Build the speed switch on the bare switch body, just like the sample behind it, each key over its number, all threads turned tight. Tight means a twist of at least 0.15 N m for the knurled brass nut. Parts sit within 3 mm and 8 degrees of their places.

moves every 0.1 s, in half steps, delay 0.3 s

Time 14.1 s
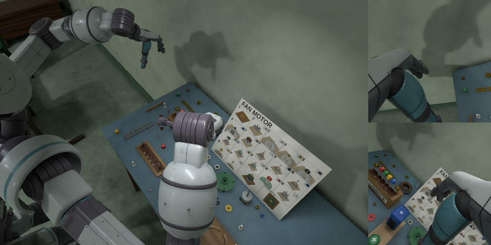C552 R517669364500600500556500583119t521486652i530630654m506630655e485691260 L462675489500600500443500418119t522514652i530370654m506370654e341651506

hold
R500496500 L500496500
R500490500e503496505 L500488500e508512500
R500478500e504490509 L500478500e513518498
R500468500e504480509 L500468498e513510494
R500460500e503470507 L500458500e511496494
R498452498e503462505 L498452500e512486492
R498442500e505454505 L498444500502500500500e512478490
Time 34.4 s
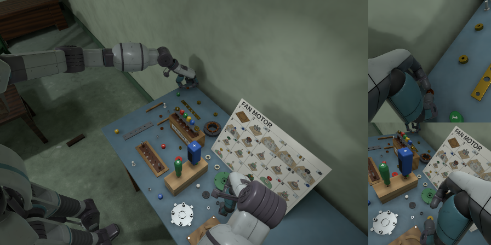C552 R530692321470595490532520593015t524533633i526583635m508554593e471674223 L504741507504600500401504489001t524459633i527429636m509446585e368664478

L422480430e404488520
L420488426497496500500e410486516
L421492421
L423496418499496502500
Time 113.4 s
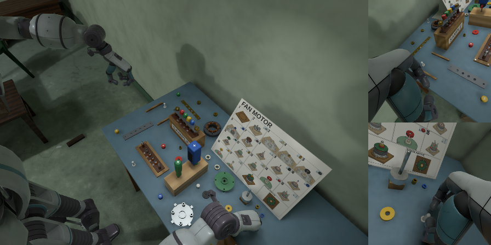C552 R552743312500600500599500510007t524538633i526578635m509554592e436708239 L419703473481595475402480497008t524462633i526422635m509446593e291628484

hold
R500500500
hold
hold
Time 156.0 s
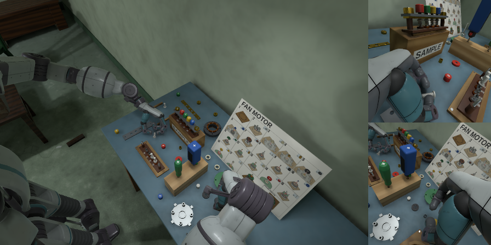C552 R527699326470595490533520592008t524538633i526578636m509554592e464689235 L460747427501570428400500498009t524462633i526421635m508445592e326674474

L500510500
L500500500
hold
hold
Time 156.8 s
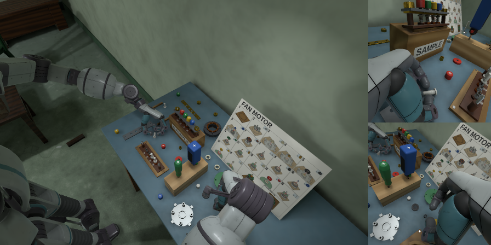C552 R527699326470595490533520592008t524538633i526578636m509554592e464689235 L460749427501570428400500498008t524462633i526421635m508445592e327675474

Lt500496500i501504500
Lt500495500i501505500
Li501505500
Lt499497500i500505500
Lt499497500i500505500
Li500505500
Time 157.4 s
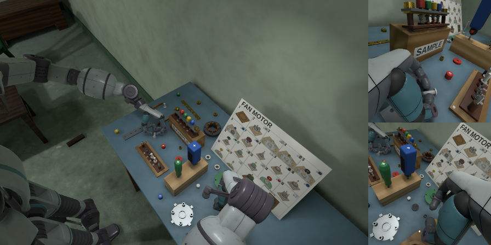C552 R527699326470595490533520592008t524538633i526578636m509554592e464689235 L460749427501570428400500498003t525458633i527425635m508445592e327675474

Lt500496500i501505500
Lt500496500i501505500
Lt500500499i500501499
Lt500500498m500501498
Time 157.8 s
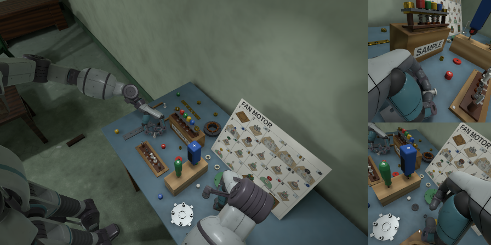C552 R527699326470595490533520592008t524538633i526578636m509554592e464689235 L460749427501570428400500498000t524456633i527431636m508445592e327675474

Lm500500496
Lt500497499i500502499
Lm500500497
Lt500498500m500500498
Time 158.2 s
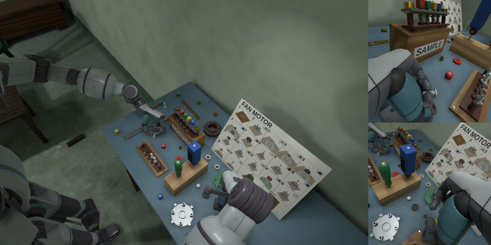C552 R527699326470595490533520592008t524538633i526578636m509554592e464689235 L460749427501570428400500498000t524456633i527432635m508446592e327675474

hold
hold
L500494500
L500486500
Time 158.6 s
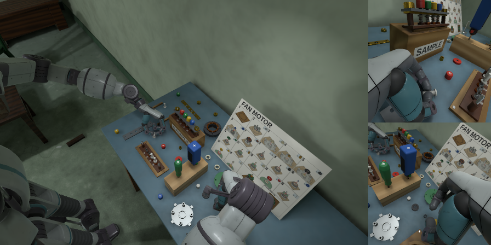C552 R527699326470595490533520592008t524538633i526578636m509554592e464689235 L460749427501570428400500498000t524455633i527432635m508445588e327675474

L500474500
L500466500503500500500
L497454500510500500500
L497442500519498501500
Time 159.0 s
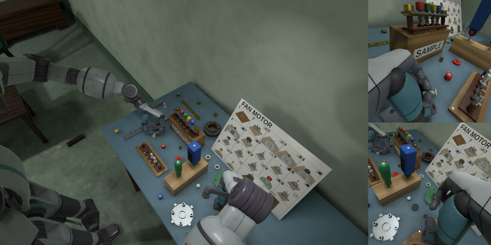C552 R527699326470595490533520592008t524538633i526578636m509554592e464689235 L460747427501570428400500498000t524455633i527432635m508445587e326674474

L494446501528498503500
L494460498535498503500
L494476498539500504500
L494484501542500503500
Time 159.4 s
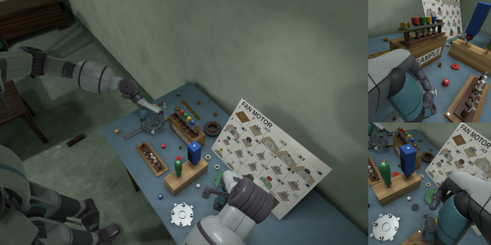C552 R527699326470595490533520592008t524538633i526578636m509554592e464689235 L460738427501576435400500497000t524455633i527432635m508445587e324668478

L496490499542498503500
L494494498540498502500
L494496498540498502500
L493498500542498503500
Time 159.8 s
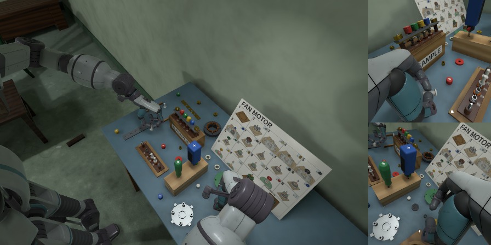C552 R527699326470595490533520592008t524538633i526578636m509554592e464689235 L458734428500591458400498496000t524455633i527432635m508445587e324659483

L494500498542498503500
L494500498542500503500
L494502498542500503500e527520493
L494504498542498503500
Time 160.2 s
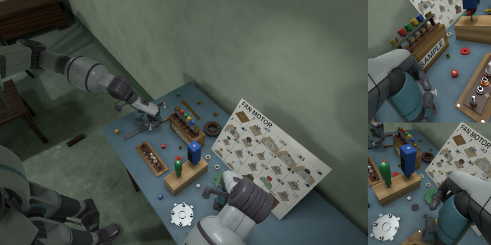C552 R527699326470595490533520592008t524538633i526578636m509554592e464689235 L457733429499599485400498494000t524455633i527432635m508445587e325661482

L494508498542498503500
L494508498543498506500
L494510498543498506500
L494512498544498504500
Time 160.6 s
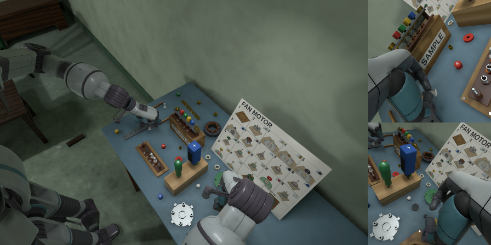C552 R527699326470595490532520592008t524538633i526578636m509554592e464689235 L455734430498599513400499492000t524455633i527432635m508445587e330665480

L492520497544498504500
L492526497543498506500
L492530497538500505500e536534474
L494534498535500503500e529528477
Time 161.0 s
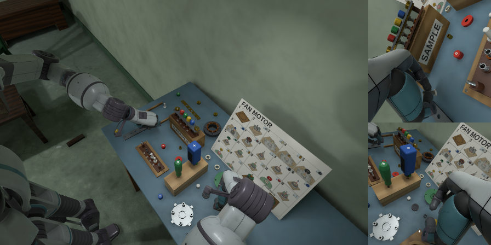C552 R527699326470595490533520592008t524538633i526578636m509554592e465689235 L454735432496591540400500490000t524455633i527432635m508445587e336672476

L494528501525500503500
hold
hold
L498502499502500501500
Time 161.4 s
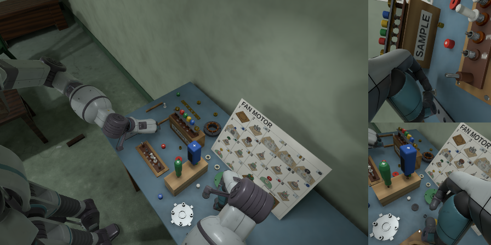C552 R527699326470595490533520592008t524538633i526578636m509554592e464689235 L453740432494579562401501489000t524455633i527432635m508445587e342679471

hold
hold
hold
L500506500
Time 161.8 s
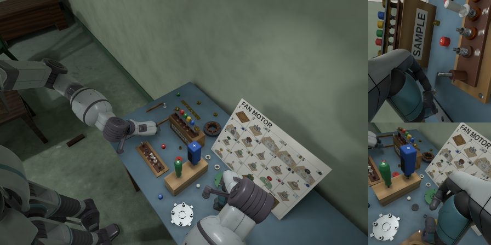C552 R527699326470595490533520592008t524538633i526578636m509554592e464689235 L453741432493576564401500489000t524455633i527432635m508445587e343680470

L500510500
L500512500
L500512500
L500512500
L500512500
